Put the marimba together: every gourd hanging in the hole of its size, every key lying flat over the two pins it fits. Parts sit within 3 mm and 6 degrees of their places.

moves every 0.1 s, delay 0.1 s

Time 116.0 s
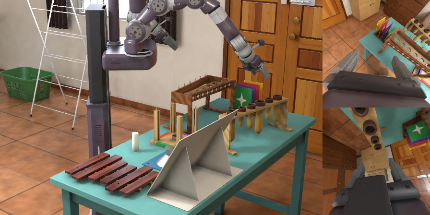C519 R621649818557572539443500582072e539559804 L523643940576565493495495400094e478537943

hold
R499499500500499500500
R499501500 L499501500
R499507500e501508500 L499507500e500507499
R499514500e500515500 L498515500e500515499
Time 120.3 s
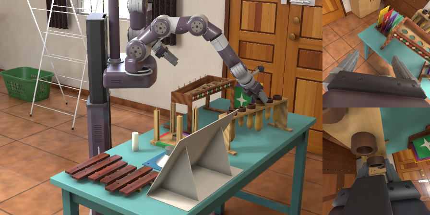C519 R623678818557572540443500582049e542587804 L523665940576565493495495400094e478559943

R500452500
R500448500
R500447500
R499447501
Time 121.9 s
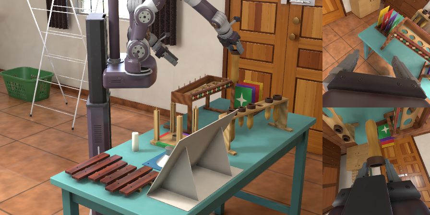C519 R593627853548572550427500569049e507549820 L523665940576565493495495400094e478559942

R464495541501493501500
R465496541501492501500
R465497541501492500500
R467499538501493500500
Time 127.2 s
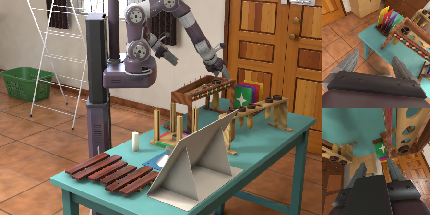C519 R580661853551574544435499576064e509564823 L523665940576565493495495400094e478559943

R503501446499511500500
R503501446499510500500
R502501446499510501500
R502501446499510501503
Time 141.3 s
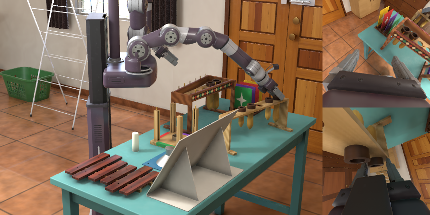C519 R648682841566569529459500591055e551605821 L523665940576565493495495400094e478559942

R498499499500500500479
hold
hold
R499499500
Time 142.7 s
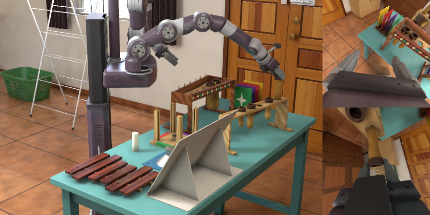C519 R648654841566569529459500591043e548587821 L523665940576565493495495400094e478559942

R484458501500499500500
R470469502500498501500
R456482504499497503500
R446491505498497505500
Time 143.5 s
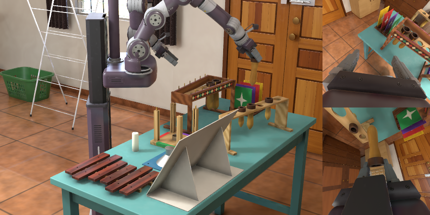C519 R616636845559575531453500588043e525557822 L523665940576565493495495400094e478559942

R446498519499493503500
R447497523500492501500
R448497526501490500500
R451497529502489498500
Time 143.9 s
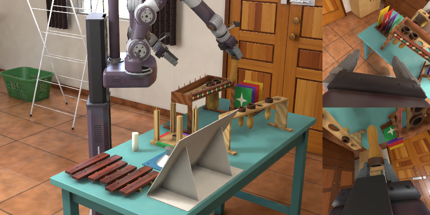C519 R593634854554576536444500583043e509549823 L523665940576565493495495400094e478559942

R453496532504487497500
R454496534504486497500
R456497535504486498500e476498501
R459499534503486498500e484496502
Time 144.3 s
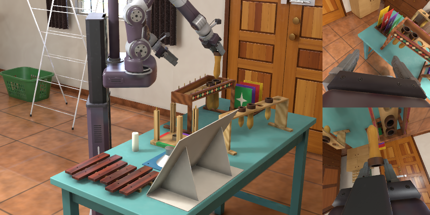C519 R573633869550571549430500571043e495547824 L523665940576565493495495400094e478559942

R469503526502488499500e493497503
R479508517502492500500e500500504
R490507509e503501503
R497502502500498500500e503499502
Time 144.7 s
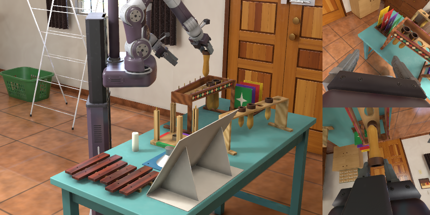C519 R561634879544569558421500561043e490546825 L523665941576565493495495400094e478559943

R499500499500499500500e502498501 Le500500500
R499500499
hold
hold
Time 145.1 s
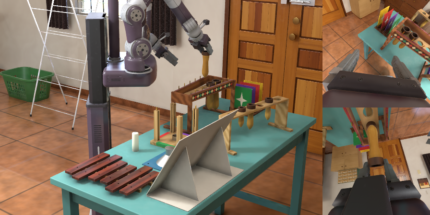C519 R561635879543569558420500560043e491546825 L523665941576565493495495400094e478559943

hold
hold
hold
R501499499
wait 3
R499510498
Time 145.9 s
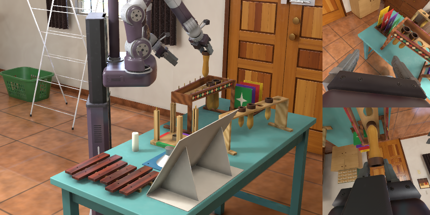C519 R561635879543569558420500560043e491546825 L523665941576565493495495400094e478559943

R499520497499501500500
R500525498
R499528498
R499529498
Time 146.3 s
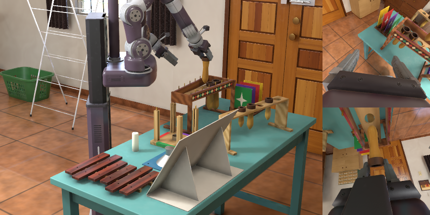C519 R561644879543570557420500560043e494550827 L523665941576565493495495400094e478559943

R499530498
R499531499
R499532499
R498539499
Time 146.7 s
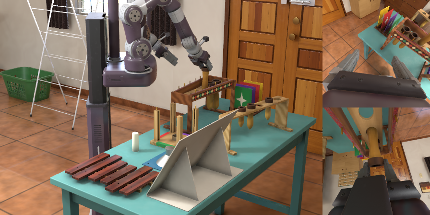C519 R561658878544570557420500561043e500559829 L523665940576565493495495400094e478559943

R498544499
R499538499
R499528498
R498518498
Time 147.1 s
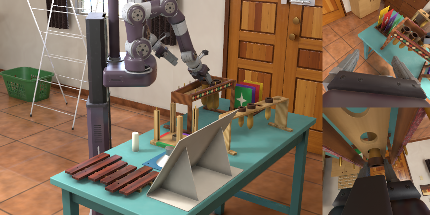C519 R561675879544570557420500561043e507572832 L523665941576565493495495400094e478559943

R498511499500500500510
R499505499500500500509
hold
hold
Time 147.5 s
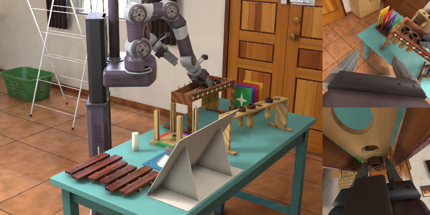C519 R561679878544570557420500561052e509576833 L523665941576565493495495400094e478559943

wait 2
R500489500
R501477499
R502468496
R506463491500501500503
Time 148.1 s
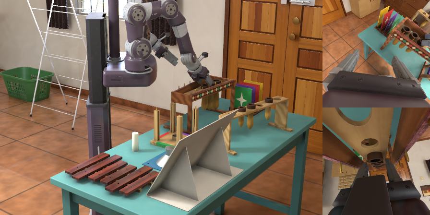C519 R561674878544570557421500561052e507573832 L523665941576565493495495400094e478559943

R515469478499504501500
R523479465499506502500
R529490458499506502500
R532497455498507501500
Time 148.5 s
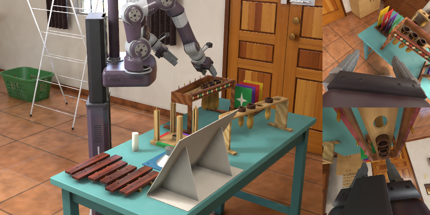C519 R567661869546571554424500565055e505563827 L523665941576565493495495400094e478559943

R532500453498508501500
R532501453498508501504
R531502453498508501500
R531502453499508501500
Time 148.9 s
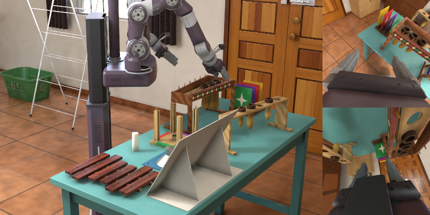C519 R580661850549573548431500572059e513562820 L523665940576565493495495400094e478559943

R531501453499508501500
R532501453499508500504
R532502453499508500500
R531503453498508501500
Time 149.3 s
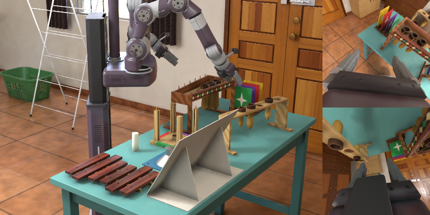C519 R594662830553574541439499579063e522565811 L523665940576565493495495400094e478559943

R529508455498508501500e522512480 Le500500499
R526513460499507500500
R518517471499505499500
R509518485499503499500
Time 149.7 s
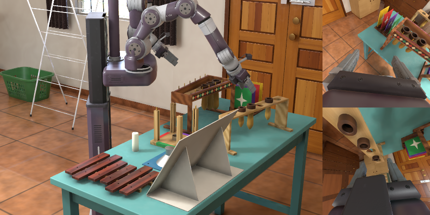C519 R607666811555576535448499585063e531570802 L523665940576565493495495400094e478559943

R503511494
R500503498
R499500499500501500500
hold
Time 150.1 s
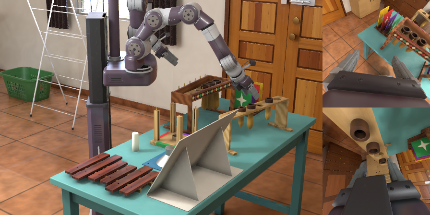C519 R610671807557576533450500586063e533575800 L523665940576565493495495400094e478559943

hold
hold
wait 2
R498499501
hold
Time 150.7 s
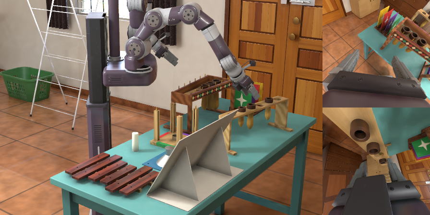C519 R610671807557576533450500587063e533575800 L523665940576565493495495400094e478559943

hold
hold
R500505500500500500495
R501512500500500500491
R501517500
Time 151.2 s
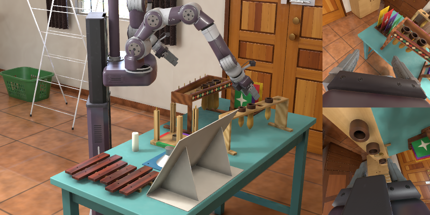C519 R610672807557576533450500587059e534576800 L523665940576565493495495400094e478559943

R500519499
R499518499
R499514500
R499506500
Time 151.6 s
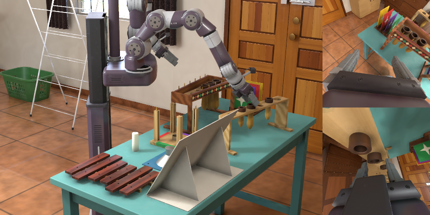C519 R610680807556576533450500587054e537582799 L523665940576565493495495400094e478559943

hold
R499499500
R499499500500500500479
hold
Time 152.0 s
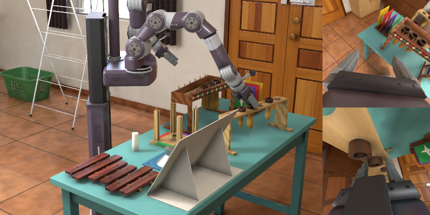C519 R610682807557576533450500587054e537584799 L523665940576565493495495400094e478559943

hold
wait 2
R499499500500500499490
hold
hold
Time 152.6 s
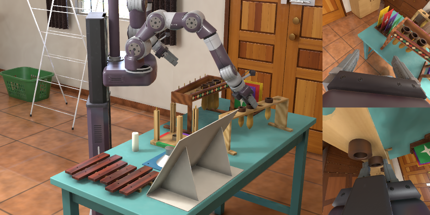C519 R610682807557575533450500587040e537584799 L523665940576565493495495400094e478559943

R499489500
R499477500
R500463500
R500454500
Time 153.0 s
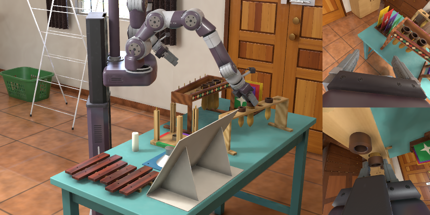C519 R610678807557575532450500587040e535580800 L523665940576565493495495400094e478559943

R500447500
R499445501
R494448507500498501500
R487455515500496501500
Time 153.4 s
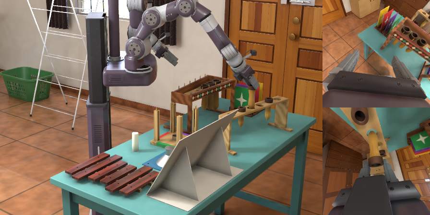C519 R610656807557575532450501587040e528565802 L523665940576565493495495400094e478559943

R476466526500493501500
R466477536501490501500
R462485540501489501500
R460491542500489501500
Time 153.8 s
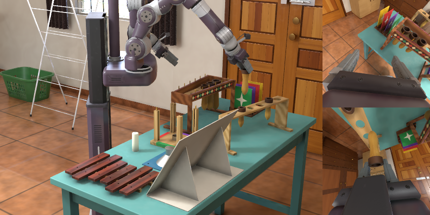C519 R601641817554576537443500582040e517554807 L523665940576565493495495400094e478559942

R460495543500488501500
R459496543501488501500
R460495542501488501500
R459495543501488501500
